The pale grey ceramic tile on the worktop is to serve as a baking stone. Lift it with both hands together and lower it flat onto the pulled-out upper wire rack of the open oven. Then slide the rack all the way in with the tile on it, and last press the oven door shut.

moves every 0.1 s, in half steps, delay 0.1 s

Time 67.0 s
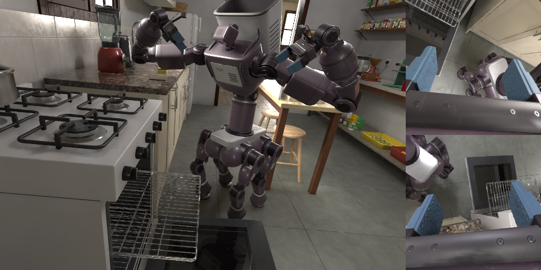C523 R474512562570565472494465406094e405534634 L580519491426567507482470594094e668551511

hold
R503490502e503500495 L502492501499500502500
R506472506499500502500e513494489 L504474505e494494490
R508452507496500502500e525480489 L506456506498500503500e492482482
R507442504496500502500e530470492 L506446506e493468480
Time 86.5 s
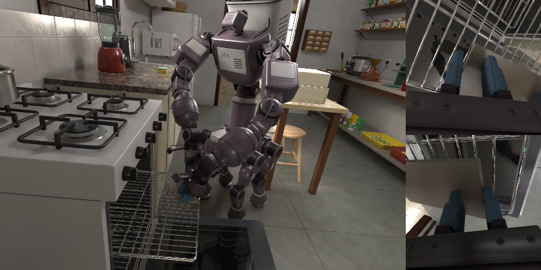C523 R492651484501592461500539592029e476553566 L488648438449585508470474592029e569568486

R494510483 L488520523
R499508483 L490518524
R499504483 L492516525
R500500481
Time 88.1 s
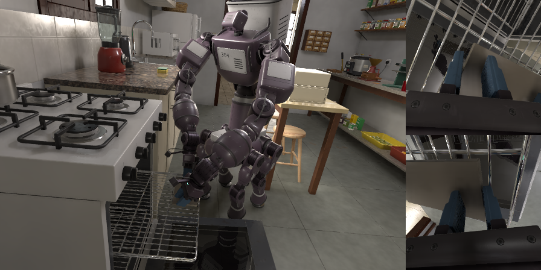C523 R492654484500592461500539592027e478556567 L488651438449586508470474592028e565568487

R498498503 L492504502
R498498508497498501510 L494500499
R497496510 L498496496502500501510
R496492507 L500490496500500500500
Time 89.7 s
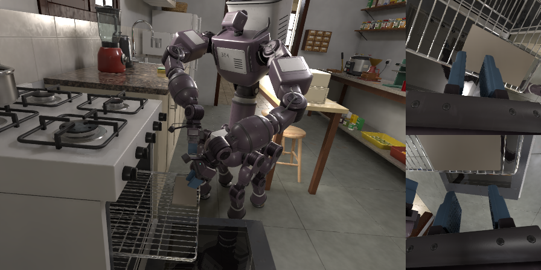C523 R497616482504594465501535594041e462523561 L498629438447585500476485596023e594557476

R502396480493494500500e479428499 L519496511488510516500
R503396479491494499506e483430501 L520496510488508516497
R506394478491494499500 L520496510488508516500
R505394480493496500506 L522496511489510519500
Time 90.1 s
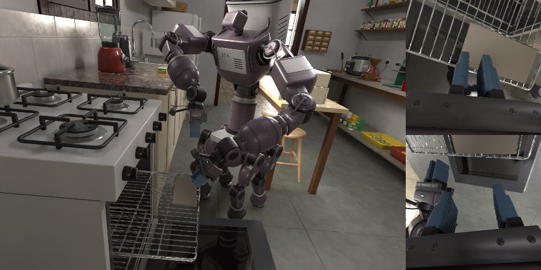C523 R497593478505591459497541591053e458508562 L503628440437578496483491598016e604558477

R505394480493496500500 L520496510489510519500
R506396478491494499506 L520498510488510516496
R504394477490494501500 L520494510488508516500
R503394479492494502506e500440507 L520494510488508516500
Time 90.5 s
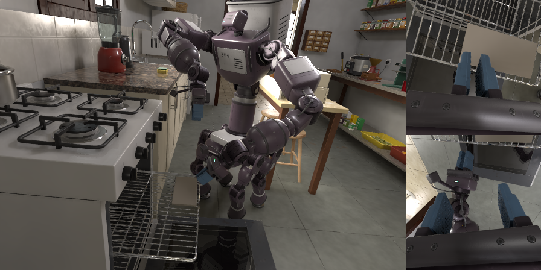C523 R498571473507589454493546588065e456496564 L507626442428569495491498600012e612560480

R504392477493496500500 L522494511488510516500
R504394477491496499506 L520494510488510516497
R505396480491496499500 L519496511490510517500
R504394477490494501506 L519496511490508517500
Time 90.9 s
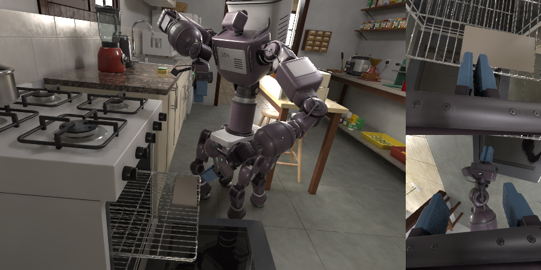C523 R499549469508586449490552585077e456485565 L511625444420560495498506600007e619564485

R504392477492494502500 L521496512488508516500
R506392478492494502506 L522494511487508518500
R506392478493496500500 L520494510487510518500
R505396480491496499504 L520494510488510516493
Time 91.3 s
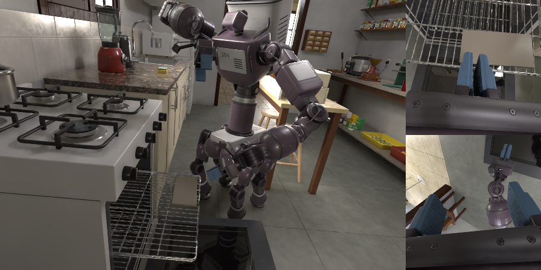C523 R500526465509583444486556581089e458477567 L515624446413549495503515599007e624572493

R502408480491496499500 L516494507490508513500
R503424483493496500500 L514496508491506511500
R503446488 L510498506492504509500
R502464492497498501500 L510500503496504507500
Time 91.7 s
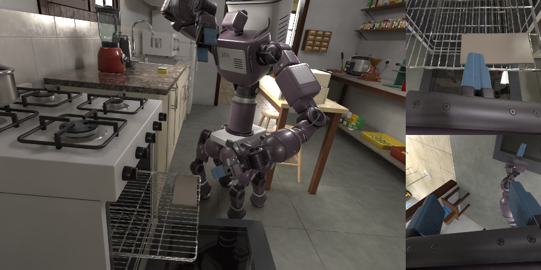C523 R501510461511580441484560578093e461472567 L519623448409541496506522597000e627577500

R500482496
hold
hold
hold
R500502500 L499502502
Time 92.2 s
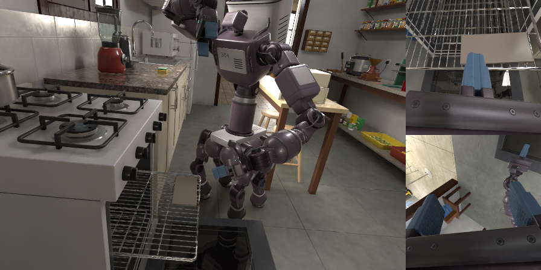C523 R501507461511579440484561578093e461471567 L519623448408540497507522597000e627578501

R498514499e495508497 L501514503501500498500e502508501
R496534495501500498500e481530489 L504534505e504522498
R494554494502500497500e466554480 L504552505504500498500e508536495
R492562493502500497500e459566475 L503560502e507546492
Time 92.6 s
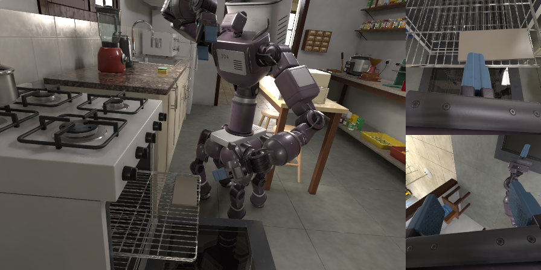C523 R500514460512580441484560578093e458478565 L520630449409541498507521598000e627582501

R498562496501500498500e459568475 L502560501501500498500e503550495
R502550501e463562476 L502550501e503546495
R502542501e467558478 L500544500e504542493
R500540500e468558479 L500540500e507540492
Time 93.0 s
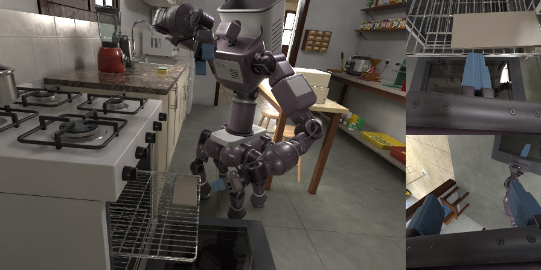C523 R500526460513580441485560579093e450491560 L520641449409542498507520598000e628592499

R502540501e469560477 L500540500e507540492
R502538501e471560478 L501538498e507540492
R502536501e472562476 L498536499e504540493
R503536502e475566476 L498534499499500502500e503540495
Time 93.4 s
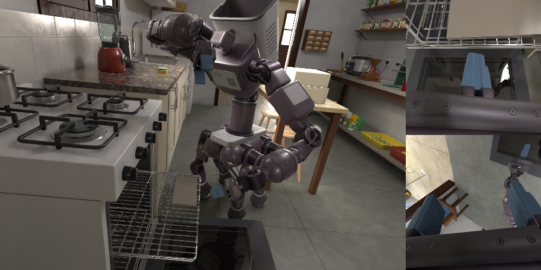C523 R500534460513580441485560579093e443504556 L520650449409542498507520598000e629600498

R503532502e477566477 L497532498e503540495
R505528503499500502500e479568476 L496530495498500503500e503540495
R505522503496500502500e482568475 L494524494e504536493
R505510503496500502500e489558479 L494512494498500503500e504526493
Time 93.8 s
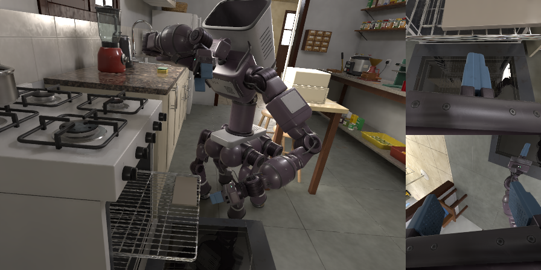C523 R501540460512580441484560578093e439518551 L520656449409541498507521597000e630608496

R503498502e498534487 L496498495e501512498
Re503512495 L498494499
R503498502
hold
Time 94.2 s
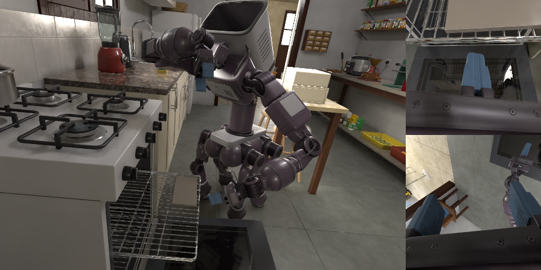C523 R502539461511579440484561577093e439522549 L519655448408540497507522597000e630609496

hold
L488504505503496502500
L475506511507492504500
L462510517511490504500
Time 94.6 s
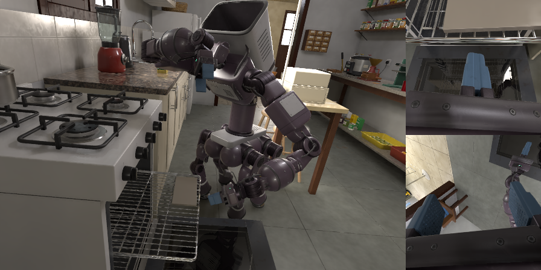C523 R501540461511579440484561578093e439522549 L516656449408539496504520598000e628610496

R498504499 L455508517511490504500
L455504513508494502500
L459502506
L455502501502498501500
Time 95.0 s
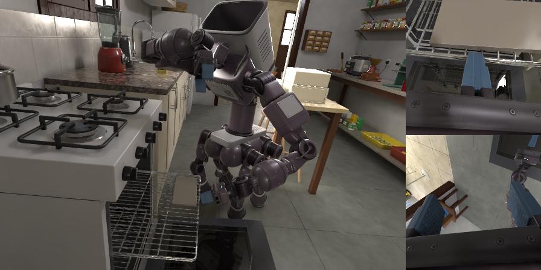C523 R501540461511579440484561578093e438522549 L508657451407537494499514599000e624612493

L442502503
L431502503500500500500
L426502503
L424502503
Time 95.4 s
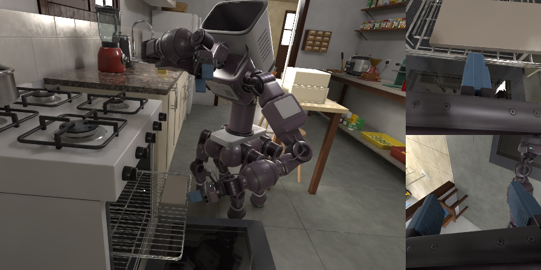C523 R501540461511579440484561578093e438522549 L494657452407537493498514599000e614612485

L424502503
L424502503
L424502503
L424502503
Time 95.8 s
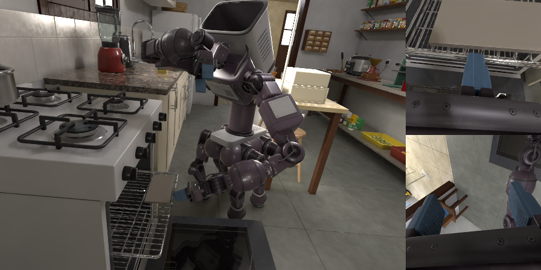C523 R501540461511579440484561578093e438522549 L478657452407537493498514599000e600609475

L424502503500502500500e422472451
L424502503e416468453
L424500503e415468459
L425500502e416476473
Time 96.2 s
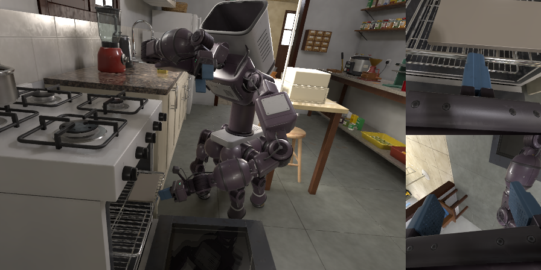C523 R501540461511579440484561578093e438523549 L462657453407537494499514599000e583603466

L425500502e419488487
R500500500 L427500501
L433502502
L451502501
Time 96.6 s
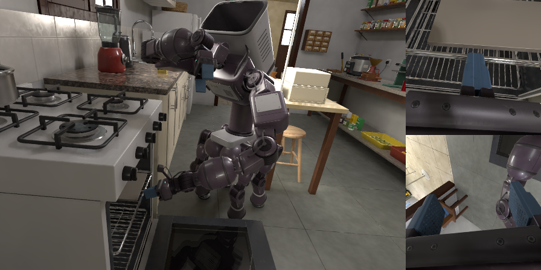C523 R501540461511579440484561578093e438523549 L447657453407537494499514599000e568602465

L464502502
L477500500
L476500502
hold
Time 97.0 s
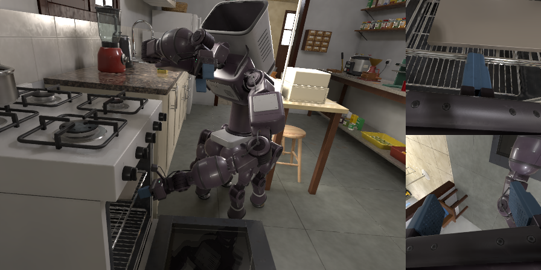C523 R502540461511579440484561578093e438523549 L444657453407537494499514599000e565602465

hold
L483500501
L495502501
L515502502498500499500
L537504504495500497500
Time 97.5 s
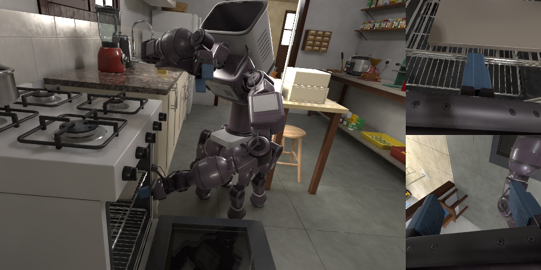C523 R501540461511579440484561578093e438523549 L445657454407537494499514599000e565602465

L564504501493500496500
L582504502493502496500
L597504504493502496500
L604506506491502495500
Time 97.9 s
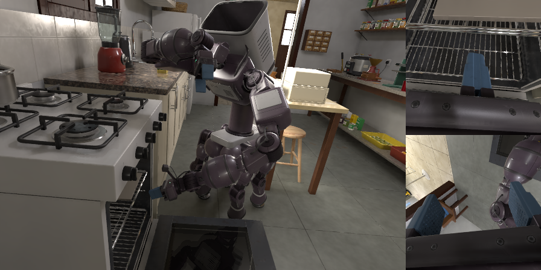C523 R501540461512579440484561578093e438523549 L461658454408539492500520598000e577594460

L607510508490504494500
L608514511487508495500
L607518512485510494500e575474503
L605522516484512493500e564470501
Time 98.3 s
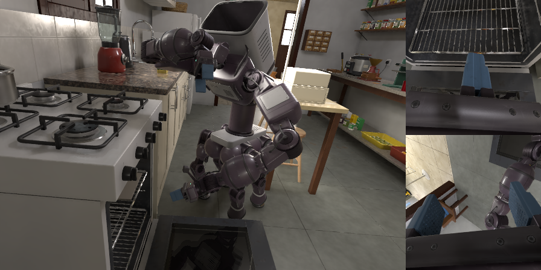C523 R501540461511579440484561578093e438523549 L483661456410543492506528596000e594588459

L603528519482514491500
L604536525478516489500
L601536525477516488500
L600536527477518488500
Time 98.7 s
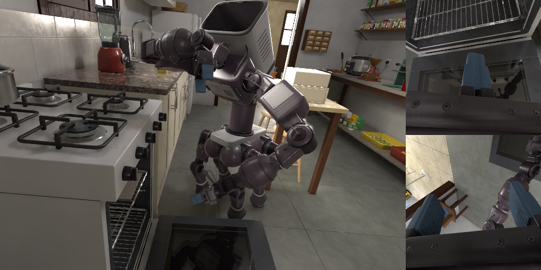C523 R501540461512579440484561578093e438523549 L505668460413549495518542589000e605583460

L603540526477518488500
L603540526477518488500e532480505
L601540525477518488500
L600538524477518488500
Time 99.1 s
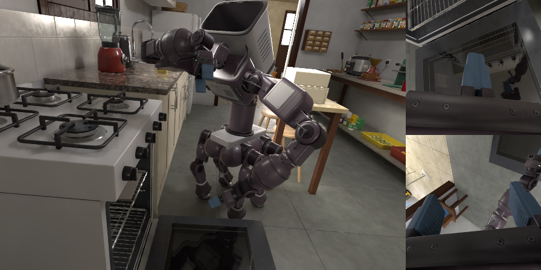C523 R501540461512579440484561578093e438523549 L526676466417555497533554577000e612579461

L603540526477518488500
L601540525477518488500
L603542526477516488500
L600542527477516488500
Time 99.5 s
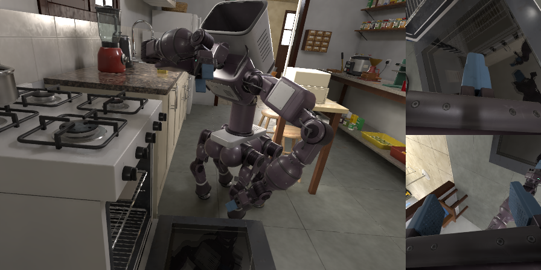C523 R501540461511579440484561578093e438523549 L547685471421562497547563562000e619577464

L598542531479516488500
L595544531479516488500e519510516
L595548536481516489500
L591550538482516487500
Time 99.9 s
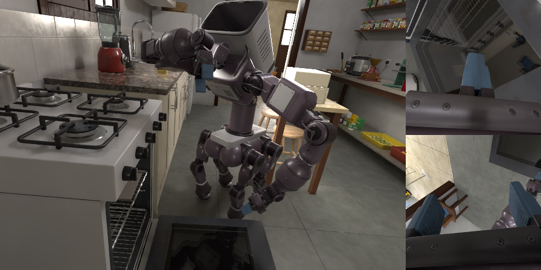C523 R501540461511579440484561578093e438523549 L567694477426568496559567546000e624580468

L589552542484516488500
L589552542486516489500
L589554546486514489500
L587554545486514489500
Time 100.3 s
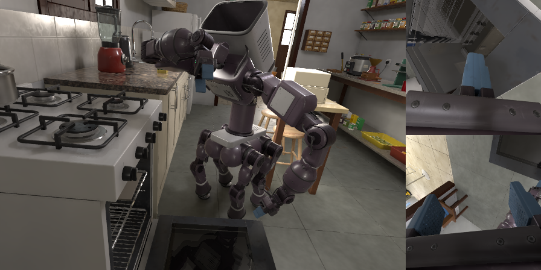C523 R501540461511579440484561578093e438523549 L586705486432573496568566532000e628586475

L587554545487514487500
L585552541487514487500e512538538
L579548540486512489500e511538537
L570542535487510490500
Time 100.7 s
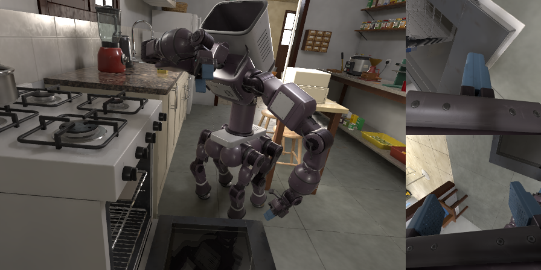C523 R501540461511579440484561578093e438523549 L603716494437578495576562518000e631595483

L559536530491510492500
L545528522492508493500
L534520518494506494500
L522514511
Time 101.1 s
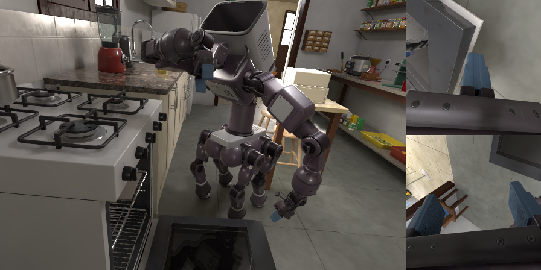C523 R501540461511579440484561578093e438523549 L614722500441581494580559510000e633600489

L510508503
hold
hold
hold
L497518501
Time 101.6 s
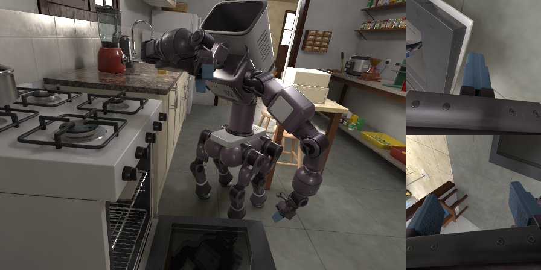C523 R501540461511579440484561578093e438523549 L615723500441581494580559509000e633601490

L497540501
L495566501
L496582500
L490582501
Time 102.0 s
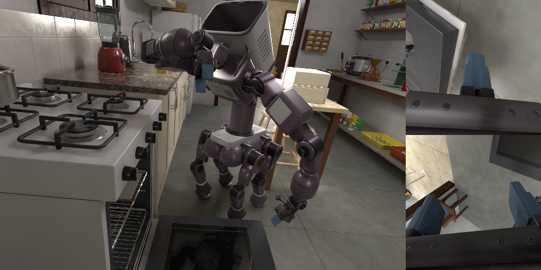C523 R501540461511579440484561578093e438523549 L615733500441581494580559509000e627613497

L488572500
L478556501
L467540504500500500500
L458526500
